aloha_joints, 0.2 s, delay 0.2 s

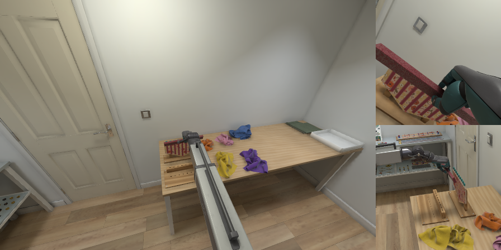R joints 3 92 132 4 -36 -5, 832 -13 1062, 33 0 -94, 94 1 33, 0, tips 15 37 121, 16 62 122, 7 32 70, -8 29 64, -17 31 57. Torso joints 690. Base. Camera 41 150 1694, 83 -20 -51, -23 -97 0
[0.047, 1.610, 0.132, 0.070, -0.627, -0.092, 0.00, 0.015, 0.037, 0.121, 0.016, 0.062, 0.122, 0.007, 0.032, 0.070, -0.008, 0.029, 0.064, -0.017, 0.031, 0.057, 0.690, 0.000, 0.000, 0.000]

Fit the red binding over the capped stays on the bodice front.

[0.042, 1.591, 0.193, 0.070, -0.595, -0.086, 0.00, 0.017, 0.054, 0.115, 0.018, 0.045, 0.117, 0.007, 0.032, 0.070, -0.008, 0.029, 0.063, -0.017, 0.031, 0.057, 0.690, 0.000, 0.000, 0.000]
